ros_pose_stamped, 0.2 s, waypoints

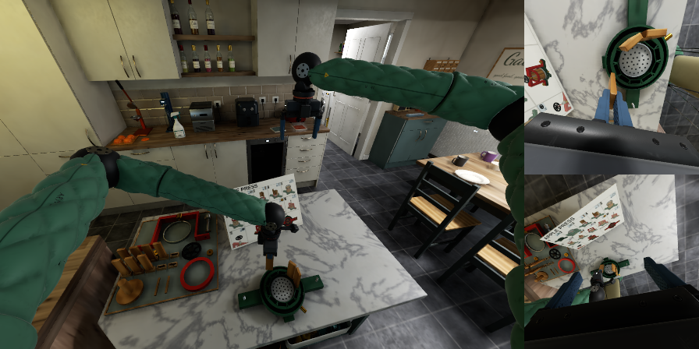R 761 -209 572, 0 0 -100, 0 -100 0, 110. L 551 -83 180, 0 0 -100, -99 16 0, 9. Base. Camera 156 -13 824, 82 -8 -56, -10 -99 0
right_pose: {position: {x: 0.7609, y: -0.2089, z: 0.5718}, orientation: {x: -1.000, y: 0.000, z: 0.001, w: 0.000}}
right_gripper: {position: 0.1100}
left_pose: {position: {x: 0.5509, y: -0.0833, z: 0.1800}, orientation: {x: 0.647, y: -0.762, z: -0.001, w: 0.001}}
left_gripper: {position: 0.0087}
base: {forward: 0.0000, left: 0.0000, turn_left: 0.000}

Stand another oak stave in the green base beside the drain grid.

right_pose: {position: {x: 0.7609, y: -0.2089, z: 0.5718}, orientation: {x: -1.000, y: 0.001, z: 0.000, w: 0.000}}
left_pose: {position: {x: 0.5391, y: -0.1384, z: 0.1740}, orientation: {x: 0.639, y: -0.769, z: 0.000, w: 0.003}}
left_gripper: {position: 0.0000}
base: {forward: 0.0003, left: -0.0001, turn_left: 0.000}
